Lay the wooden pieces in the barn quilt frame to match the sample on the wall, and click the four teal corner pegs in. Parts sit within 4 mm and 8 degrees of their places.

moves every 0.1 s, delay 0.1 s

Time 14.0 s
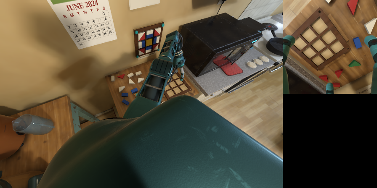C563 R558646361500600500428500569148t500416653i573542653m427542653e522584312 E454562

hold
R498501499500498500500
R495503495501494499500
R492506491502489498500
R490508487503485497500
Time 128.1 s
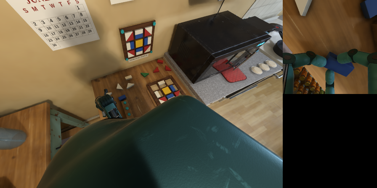C563 R442677304500600500583500445027t500484632i521512637m479512637e488648243 E454562

R550484520499511500500
R559489524500513500500t500499500m513492491
R562492525500514499500
R564495525500515499500i487493492
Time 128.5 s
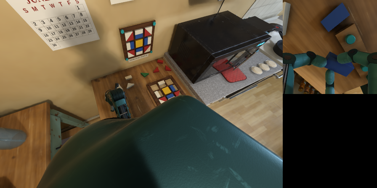C563 R466671314499600500571501430027t500483632i521512637m479512637e490647246 E454562

R564497525500515499500
R565499526500514499500t500501500i487492491m514492491
R565500526500512499500
R565501526500511499500i486492491
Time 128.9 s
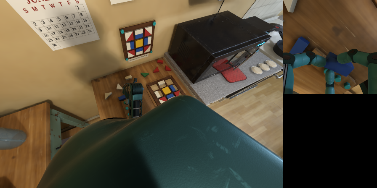C563 R490670323499600500558500418027t500483632i521512637m479512637e495646254 E454562

R564502526500510499500
R564503526500509499500i487492491
R564504526500508499500t500499500m513492491
R559505524501506499500
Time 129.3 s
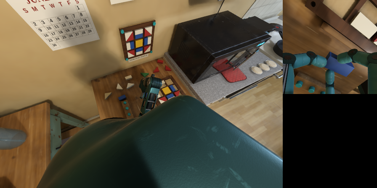C563 R517671334499600499546500411027t500484632i521512637m479512637e505642265 E454562

R552506521501504499500i488493492
R540507516
R528507511500502499500t500501500i487492491
R514505505m514492491
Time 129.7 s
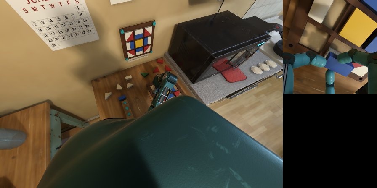C563 R536674341499600500541500409027t500483632i521512637m479512637e514637272 E454562

R504502502i486492491
hold
Ri487492491
Rt500499500m513492491
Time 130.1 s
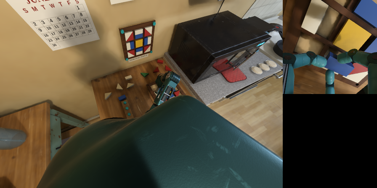C563 R539674342500600500540500408027t500484632i521512637m479512637e514637272 E454562

R500501500501500500500i488493492
R501503500503499501500m513493492
R503505501505499502500m513493491
R502507501504500502500i487492491m513492491
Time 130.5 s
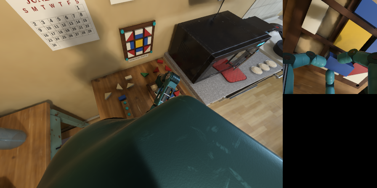C563 R539675342499600502541503409027t500483632i521512637m479512637e514637270 E454562

R500508500t500501500m514492491
R498507499i486492491
R497506499
R497505499
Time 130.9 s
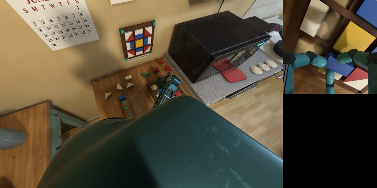C563 R539678342498600505540505409027t500484632i521512637m479512637e514638269 E454562

R499504499i487492491
Rt500499500m513492491
R501501498
R501502499497500499500i488493492
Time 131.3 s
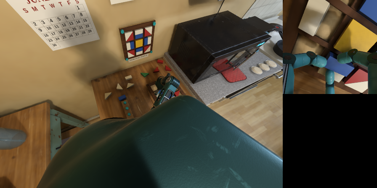C563 R539680342498600505541505409027t500483632i521512637m479512637e513638269 E454562

R500504501495500497500
R499503502496500498500i487492491
Rt500501500m514492491
Ri486492491m514492491
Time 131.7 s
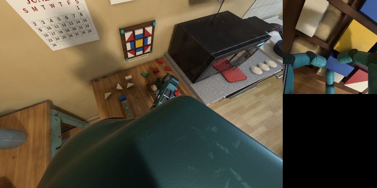C563 R539681342500600500541500409027t500483632i521512637m479512637e513638271 E454562

Ri486492490m514492490
hold
Rt500497501i490494493m510494493
Rt500491503i498499497m502499497
Rt500488504i503502499m496502499
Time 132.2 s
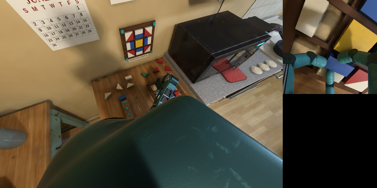C563 R539681342500600500541500409028t500482633i522512637m479512637e513638271 E454562

Rt500490503i504502500m495503500
Ri505503501m495503501
Ri502501501m498501501
hold
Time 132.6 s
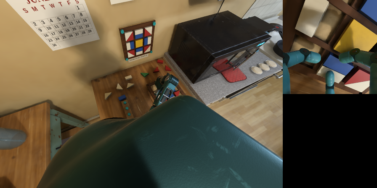C563 R539681342500600500541500409042t500471636i525515636m475515636e513638270 E454562

hold
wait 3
R498493500500499500500t500501501i499500500m501500501
R494486500500498500500
R483484502500496500500t500501500m501500500
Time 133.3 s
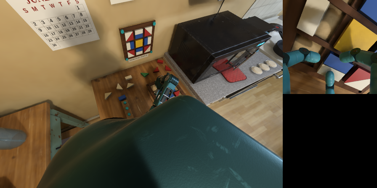C563 R537677342500600500542500409041t500471637i525514637m475514637e513637271 E454562

R470487504500493500500
R457490505500489500500
R448492506500486500500
R442494507500484500500
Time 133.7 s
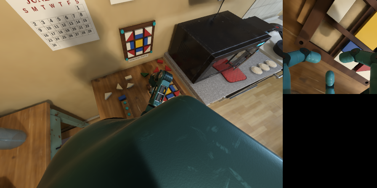C563 R521673344500600500555500416040t500472636i525514637m475514637e507638272 E454562

R439496508499484500500
R438498508499483501500
R438499508500483501500
R438500508500484501500
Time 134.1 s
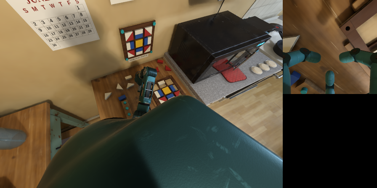C563 R496672348501600500573499432040t500472636i525514637m476514637e499638275 E454562

R438501508500484501500
R438503507500484501500
R439506507501485501500
R444508507501486501500
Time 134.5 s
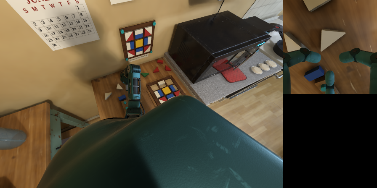C563 R470674351500600500587499450040t500472636i525514637m476514637e489636279 E454562

R451511506500488500500
R464513505500492500500
R478514503501495501500
R491509501
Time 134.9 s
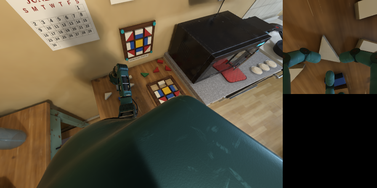C563 R454679353501600500592499462040t500472636i525514637m476514637e483633283 E454562

R497503500
hold
hold
R500507500500499500500
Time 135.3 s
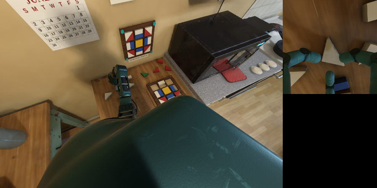C563 R453680353500600500593500462040t500472636i525514637m476514637e482633283 E454562

R500514500
R500514500
R500509499
R500504500
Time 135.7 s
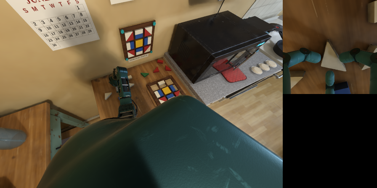C563 R453685353500600500593500463040t500472636i525514637m476514637e483633282 E454562

hold
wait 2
Rt500505500i495497500m505497500
hold
hold
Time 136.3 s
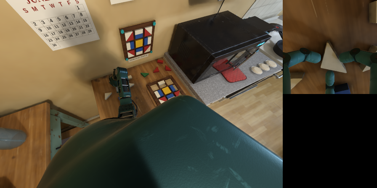C563 R453685353500600500593500463035t500474636i523513637m478513637e483633282 E454562

Rt500503500i496498500m504498500
Rt500501498i496497497m504497497
Rt500507494i487493491m513493491
Rt500513490i481489484m520489484
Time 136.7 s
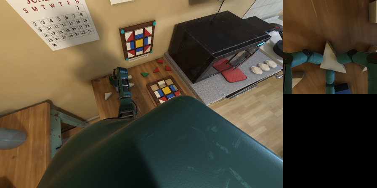C563 R453685353500600500593500463030t500476636i520512636m480512637e483633282 E454562

Rt500515490i479488483m521488482
hold
Ri479488484
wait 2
R500492500
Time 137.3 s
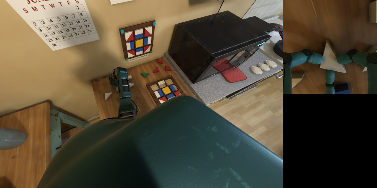C563 R453685353500600500593500463030t500476636i520512636m480512637e483633282 E454562

R501483500
R508475500500503500500
R518473500499507500500
R535476500499514500500
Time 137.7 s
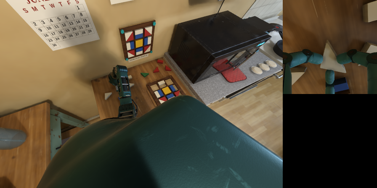C563 R455677353500600501592500461030t500476636i520512636m480512637e484633282 E454562

R550482501500520500500
R560489501500524500500
R564493501500526500500
R565497501499528499500
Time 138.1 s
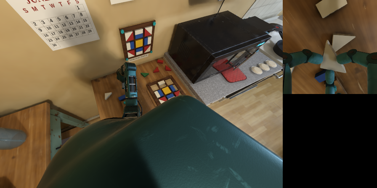C563 R476671353499600500577501436030t500476636i520512636m480512636e493636279 E454562

R565499501499528499500
R565501501500527499500
R564503501500526499500
R559505501500524499500
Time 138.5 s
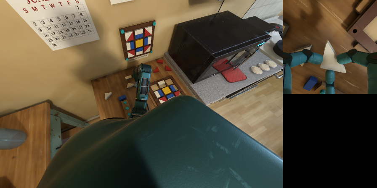C563 R504671354500600500545500411030t500476636i520512636m480512636e502636277 E454562

R553506502500522499500
R540508501500517499500
R527509500500511499500
R514506500501505499500
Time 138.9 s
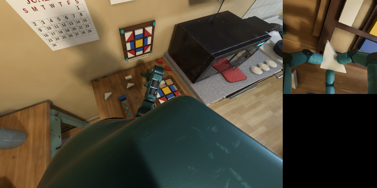C563 R523674354499600499518500402030t500476636i520512636m480512636e507635277 E454562

hold
R500500500500500500500
hold
hold
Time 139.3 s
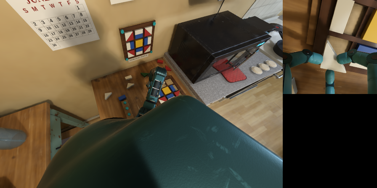C563 R526675354500600500515500401030t500476636i520512636m480512636e508635277 E454562

R501505500500500499500
R502511499501501499500
R501512499
R500510499
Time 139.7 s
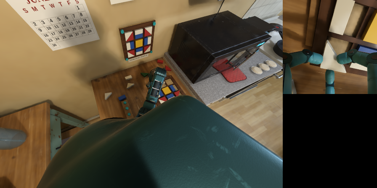C563 R526677354501600500515500401030t500476636i520512636m480512636e507636276 E454562

R500508500
R500507500
R499506501
R498505501
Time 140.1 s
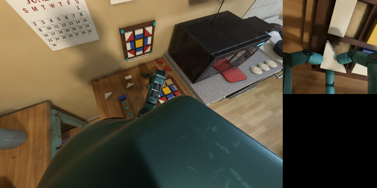C563 R526681354501600501515500401030t500476636i520512636m480512636e507637275 E454562

R498503500
R499501500
hold
hold
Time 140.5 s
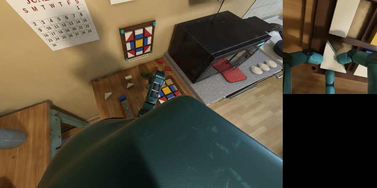C563 R526682354501600501515500401030t500476636i520512636m480512637e507637275 E454562

Rt500508496i489493493m511493493
Rt500500499i499500500m501500500
Rt500499500i501500500m499500500
Rt500498500i502501500m498501500
Rt500497500i502501500m498501500
Rt500496500i503502500m497502500
Rm497502500
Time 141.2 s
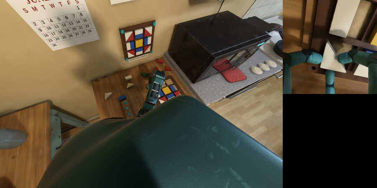C563 R526682354501600501515501401034t500474636i522513637m478513637e507637275 E454562

hold
hold
Rt500500501
R499496499
R497489497500499500500
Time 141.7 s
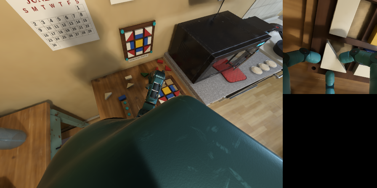C563 R526682354501600501515501401040t500471636i524514637m476514637e507637275 E454562

R490485492500497500500
R481486483499495500500
R470489473499492500500
R462491466500489500500
